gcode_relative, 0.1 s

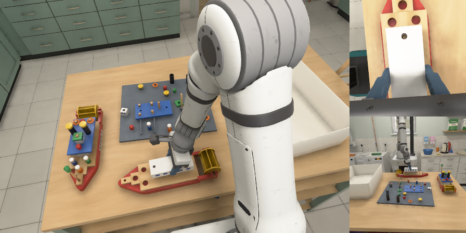R 386 136 91, -1 29 -96, 100 2 0, 56. Base. Camera 49 156 796, 60 -8 -79, -18 -98 -5

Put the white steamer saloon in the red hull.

G91 G1 X0.0 Y0.1 Z-2.4 A0.0 B0.0 C0.0 S42.1
